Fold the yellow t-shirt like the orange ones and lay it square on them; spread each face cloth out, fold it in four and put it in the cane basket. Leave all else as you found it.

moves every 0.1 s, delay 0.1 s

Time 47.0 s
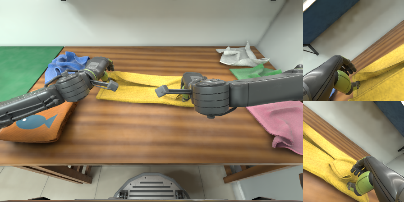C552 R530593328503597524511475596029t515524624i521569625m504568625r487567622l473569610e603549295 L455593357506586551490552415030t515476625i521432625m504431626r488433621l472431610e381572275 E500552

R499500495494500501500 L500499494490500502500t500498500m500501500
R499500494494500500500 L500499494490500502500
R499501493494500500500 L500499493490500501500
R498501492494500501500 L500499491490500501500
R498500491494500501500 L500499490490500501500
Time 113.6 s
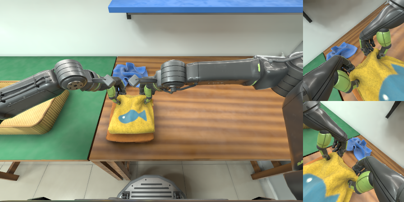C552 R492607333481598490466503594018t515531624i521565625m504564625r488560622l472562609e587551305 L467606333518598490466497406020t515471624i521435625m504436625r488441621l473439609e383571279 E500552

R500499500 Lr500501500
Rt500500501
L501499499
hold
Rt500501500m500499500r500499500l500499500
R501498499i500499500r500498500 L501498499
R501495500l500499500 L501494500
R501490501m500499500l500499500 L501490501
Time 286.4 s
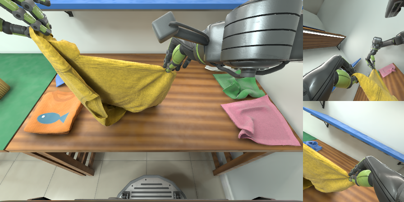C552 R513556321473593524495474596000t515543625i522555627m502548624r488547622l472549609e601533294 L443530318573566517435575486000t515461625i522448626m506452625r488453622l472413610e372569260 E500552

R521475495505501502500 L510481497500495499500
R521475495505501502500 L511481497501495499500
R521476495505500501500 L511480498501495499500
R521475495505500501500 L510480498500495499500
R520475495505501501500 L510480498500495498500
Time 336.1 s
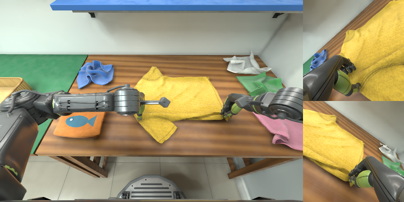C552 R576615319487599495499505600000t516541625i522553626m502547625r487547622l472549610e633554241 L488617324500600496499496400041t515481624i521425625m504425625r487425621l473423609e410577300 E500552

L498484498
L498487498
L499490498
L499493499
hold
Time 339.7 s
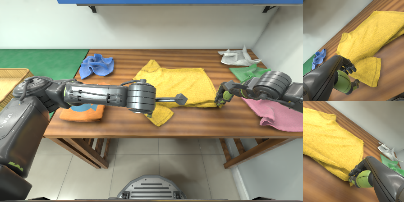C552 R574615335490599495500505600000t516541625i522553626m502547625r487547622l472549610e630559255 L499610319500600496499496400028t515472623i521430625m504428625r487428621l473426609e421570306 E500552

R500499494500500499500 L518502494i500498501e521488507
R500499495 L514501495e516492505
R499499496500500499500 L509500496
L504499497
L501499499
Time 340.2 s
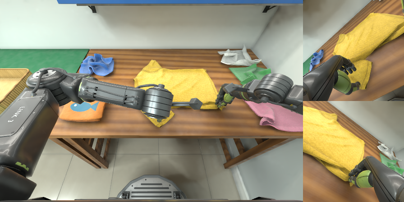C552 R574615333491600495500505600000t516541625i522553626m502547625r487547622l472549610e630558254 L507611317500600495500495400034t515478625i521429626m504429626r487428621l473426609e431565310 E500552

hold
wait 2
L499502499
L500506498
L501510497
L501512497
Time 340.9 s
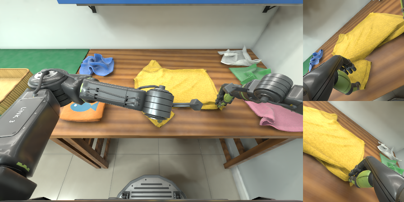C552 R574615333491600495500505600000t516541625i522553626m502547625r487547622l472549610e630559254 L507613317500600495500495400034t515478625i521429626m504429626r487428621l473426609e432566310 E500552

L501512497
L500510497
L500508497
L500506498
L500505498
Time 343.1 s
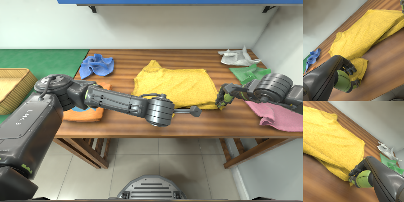C552 R574615333491600495500505600000t516541625i522553626m502547625r487547622l472549610e630559254 L509619317500600496500496400021t515470625i521434625m504435625r487434621l473432609e433570309 E500552

L499501501t500495500i500504500m500504500r500504500l500505500
L499501501i500504500m500504500r500504500l500505500
L499502501t500495500i500504500m500504500r500504500l500506500
L499502501t500495499i500504500m500504500r500504500l500506500
Lt500495500i500504501m500504501r500504500l500506500
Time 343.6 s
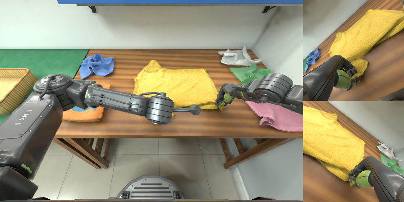C552 R574615333491600495500505600000t516541625i522553626m502547625r487547622l472549610e630559254 L509619318501600496500496400008t515464625i521440625m504441625r487440621l472440609e432570309 E500552

L498501499t500495500i500504501m500504501r500504500l500506500
Li501505500m500505500r500504500l500506500
Lt500494500i500507500m500506500r500504500l500506500
Lt500493499i500507499m500506499r500505500
L499502498i500507499m500506500r500505500
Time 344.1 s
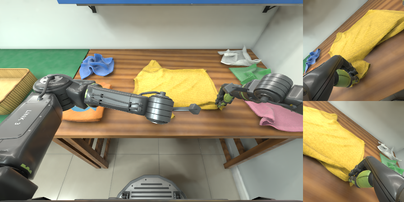C552 R574615333491600495500505600000t516541625i522553626m502547625r487547622l472549610e630559254 L509619318501600496500496400000t515461626i521446627m504448626r487447621l472450610e432570309 E500552

Lt501488496i500508497m500503498r501506500
Lt503472488i498516493m501507496
Lt505457478i497523489m501511494
Lt506453474i498525487m501512494r500501500
Lm502511494
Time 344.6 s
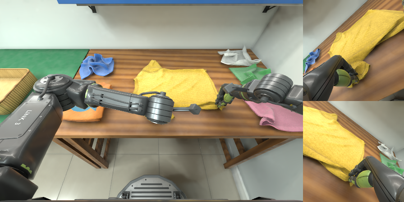C552 R574615333491600495500505600000t516541625i522553626m502547625r487547622l472549610e630559254 L509619318500600496500496400000t514460626i520447626m502452625r488453621l472451610e432570309 E500552

hold
Lm498512493
R499498500 L499500500
R499496500 L499495501
R499494501499500499500 L498488502498500500500
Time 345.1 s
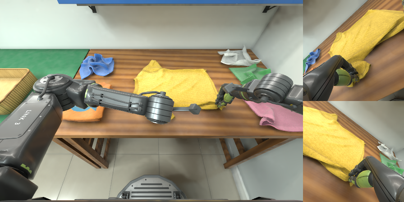C552 R574615333491600495500505600000t516541625i522553626m502547625r487547622l472549610e630558254 L509619318500600495500495400000t516458625i521445627m506450626r488453621l472451610e432570309 E500552

R499492502498500499500 L498481504497500500500
R499491503497500499500 L498477507497500500500
R499490503497500499500 L498476508497500501500
R499491504497500499500 L498478510497500501500
R499492505497500499500 L499480511497500500500
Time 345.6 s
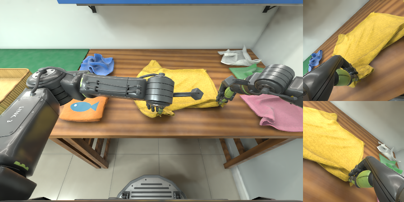C552 R574611334493599491500509600000t516541625i522553626m502547625r487547622l472549610e629558257 L508608321499600490500490400000t516458625i521445627m506450626r488453621l472451610e432565310 E500552

R499492506497500500500 L499482514
R499491508497500500500 L499482517498500500500
R499492509497500500500 L499483519497500500500e500488501
R499494510497500500500 L500486520497500499500e500490501
R499495510497500500500 L500490521497500499500e501492501
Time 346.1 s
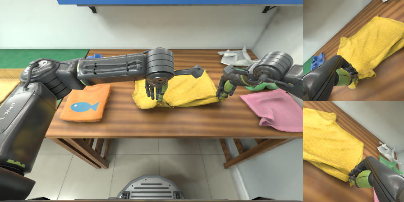C552 R574608338493599485500515599000t516541625i522553626m502547625r487547622l472549610e627559262 L508600330500599485500485401000t516458625i521445627m506450626r488453621l472451610e431560310 E500552

R499496510497500500500 L499494521497500500500
R499496511498500500500 L499495522497500500500
R499498511497500499500 L499497523498500500500
R500498511497500499500 L499497524498500500500
R499498511497500500500 L499498524497500500500
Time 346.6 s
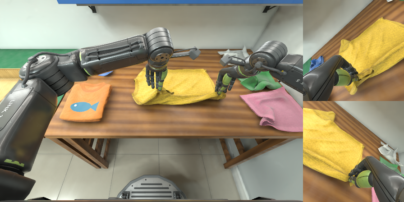C552 R574606345493598479500521598000t516541625i522553626m502547625r487547622l472549610e624558269 L508597343500598479500479402000t516458625i521445627m506450626r488453621l472451610e433557311 E500552

R499498511498500500500 L499498523497500500500
R499499511498500500500 L499500522498500500500
R499500511497500500500 L499503522498500499500
R499502511497500500500 L499507522497500499500
R499504510497500500500 L498511521497499500500
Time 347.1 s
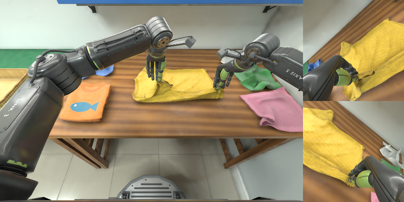C552 R574607351493596473500527596000t516541625i522553627m502547625r487547622l472549610e620559275 L508598356500596473500473404000t516458625i521445627m506450626r488453621l472451610e438556311 E500552

R499505508497500500500 L499513518497500500500
R500505507497500499500 L499515515497500500500
R499506506496500499500 L499516512497500500500
R499507505496500499500 L499518510497500500500
R499507504497500499500 L499518507497500500500
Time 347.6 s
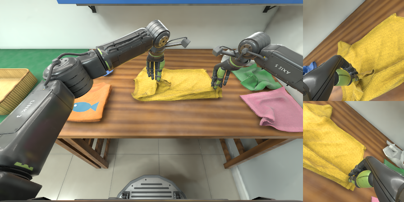C552 R574610355493594467500533594000t516541625i522553627m502547625r487547622l472549610e616560281 L508606364500594466500466406000t516458625i521445627m506450626r488453621l472451610e445559311 E500552

R499506502498500499500 L499516504498500500500
R499504501498500499500 L499512502499500500500
R500502500 L499507501499499500500
L499502500
R499499499 L499500499
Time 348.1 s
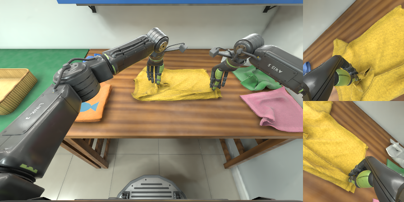C552 R574613356495593463500537593000t516541625i522553627m502547625r487547622l472549610e613561284 L508614366500593463501463407000t516458625i521445627m506450626r488453621l472451610e449562311 E500552

hold
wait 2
R499499499503499500500 L499498499503500500500
R499499499506499499500 L499498499506501499500e492497502
R500499498510500499500 L499499499508501499500
R499500497512500499500 L499499500510500499500
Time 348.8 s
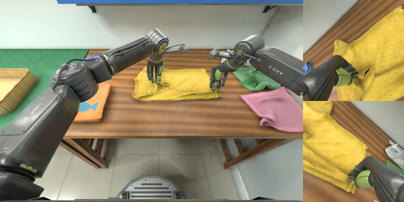C552 R574614356496594467499533594000t516541625i522553627m502547625r487547622l472549610e614561282 L508614367500594467500467406000t516458625i521445627m506450626r488453621l472451610e447562311 E500552

R499500497512500500500 L500499500511500500500
R499500498511500500500 L500499500510500500500
R499500499508499500500 L499499500507500500500
R499500499505499500500 L499499500504500499500
R499499499503500500500 L500499499502500499500
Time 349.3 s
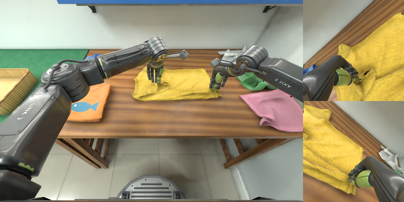C552 R574614357496599486499514599000t516541625i522553627m502547625r487547622l472549610e620562275 L508614368500599484500484401000t516458625i521445627m506450626r488453621l472451610e441563311 E500552

L499499499501500500500
hold
L499499499
Rt505543475l500501500 Lt505456475i497528487m499512493
Rt503530485i498484493m502497497r500506501l499505501 Lt503470485i498518492m498505496r499494501l499494501
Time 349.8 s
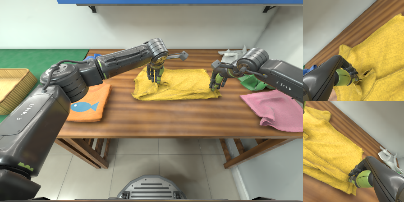C552 R574615357496599489499511599000t516541625i522553627m502547625r487547622l472549610e620563274 L508614368500599486500486401000t516458625i521445627m506450626r488453621l472451610e441563311 E500552

Rt501503496i499503498m501513500r500513501l498516501 Lt500498496i499498498m499488500r499486501l498486501
Rt499483499i499517499m501521500r500523500l500522500 Lt500520499i500485499m501479500r499475502l500479500
Rt499478500i498518500r500517500 Lt500523499i502483498r500482500l501481499
Rt499477501i498517499m501515500r501508499l501509499 Lt500523500i502484499m500486500r501489499l502489499
Rt500491500i499506499m501507500r500505499l501506499 Lt500509500i501494500m500494500r501496498l501494499
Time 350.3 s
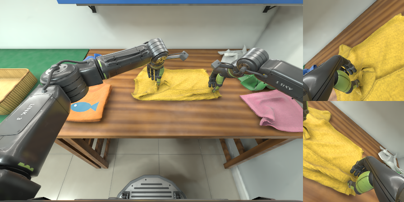C552 R574615357496599489499511599028t515525624i521570626m504567625r487569622l471571610e620563274 L508614368500599486500486401029t515475624i521430625m504431625r487430623l472429610e441563311 E500552

Lt500501500m500498500
Rt500501500 Lr500499500
R499499500t500501500 L499499500
R499499501
R499499501 L499499501
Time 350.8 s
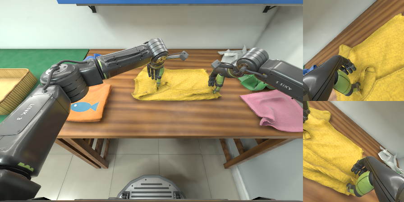C552 R574615357496599489499511599037t515521624i521573625m504573625r487572621l472575609e620563275 L508614368500599486500486401036t515479624i521427626m504428625r487427622l472425609e441563311 E500552

R499499501 L499499501
R499498501 L499499501
R499498501 L499499501
R499499501
R499499501 L499499501
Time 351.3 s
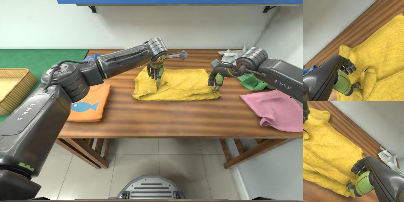C552 R574615358496599489499511599037t515521624i521573625m504573625r487572621l472575609e620563275 L508614369500599486500486401036t515479624i521427626m504428625r487427622l472425609e441563311 E500552

R499499501
L500499501
R499498500
L499499499
hold
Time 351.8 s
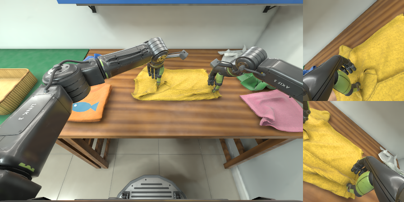C552 R574615359496599489499511599037t515521624i521573625m504573625r487572621l472575609e619563276 L508614370500599486500486401036t515479624i521427626m504428625r487427622l472425609e442563311 E500552

hold
hold
R499500502504500499500 L500499503504500500500
R499500505507500498500 L500499507508500500500
R499500508509500498500 L501499511510500500500
R499499511510501498500 L501499515512500500500
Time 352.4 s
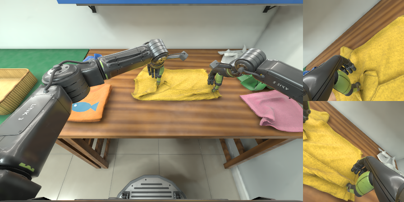C552 R574615360498600494499506600037t515521624i521573625m504573625r487572621l472575609e619563275 L508614372500600491500491400036t515479624i521427626m504428625r487427622l472425609e441563311 E500552

R499499514509501498500 L502499518511499500500
R499498515507500499500 L502499520509500500500
R500497516505500499500 L502498522508500500500
R499495517504500499500 L502496523506500500500
R499493516503500500500 L502494520505500500500
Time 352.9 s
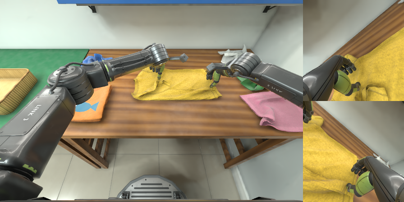C552 R574615369500600508500492600037t515521624i521573625m505573625r487572621l472575609e618565277 L510614383500600509500509400036t515479624i521427626m504428625r487427622l472425609e445564311 E500552

R499491514502500500500 L501492517505500500500
R497486513502500500500 L499488513505500500500
R496482511502500500500 L498483510504500499500
R496480509502500500500 L496480507504500499500e500489502
R495480507 L496479505503500500500
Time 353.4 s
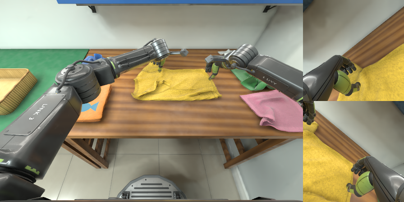C552 R573609377500599512500488599037t515521624i521573625m505573625r487572621l472575609e615564281 L510610393500598517500517402036t515479624i521427626m504428625r487427622l472425609e450563310 E500552

R496482504501500500500 L497482502502500500500
R497487502 L498487500
R498492501501500500500 L498493499501500500500
L499497499
hold
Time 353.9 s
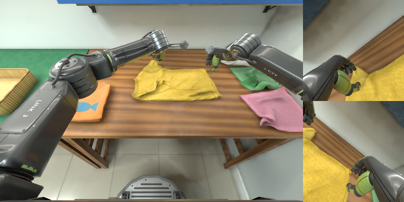C552 R572602380500599514500486599037t515521624i521573625m505573625r487572621l472575609e613562284 L509602395500598521500521402036t515479624i521427626m504428625r487427622l472425609e449558311 E500552

hold
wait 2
L501499491499500500500t500496501i500506500m500505500r500505500l500505500
L505499483497500500500
L507499474495500500500t500496500i500506500m500505500r500505500l500505500
L509499468494499500500t500499500i500501500m499500500r500503500l500503500
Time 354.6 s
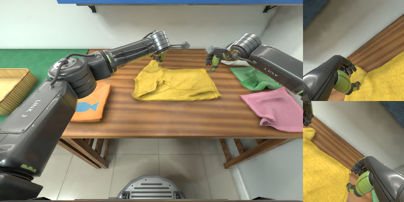C552 R572602380500599514500486599037t515521624i521573625m505573625r487572621l472575609e613562284 L511602391500598519500519402030t515476625i521432626m504431625r487431622l472429609e448558311 E500552

L508499465494499500500t501490498i499506499m500502500
L508499465494500500500t500497500i500501500e495497500
L505499466494500500500t500490497i500506498m500503499
L503499466494500500500t499502501i500498500m500501500
L501503464493500500500
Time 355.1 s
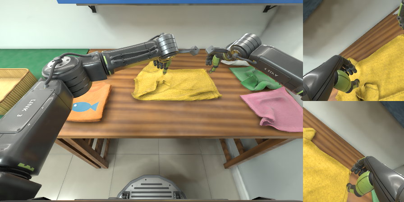C552 R572602380500599514500486599037t515521624i521573625m505573625r487572621l472575609e613562284 L515602373500600509501509400018t516469624i521437625m504435625r487434622l472432609e444558311 E500552

L500508462493500500500
L499514465494500500500e493507499
L498517471495500500500
L495518482
L491517493
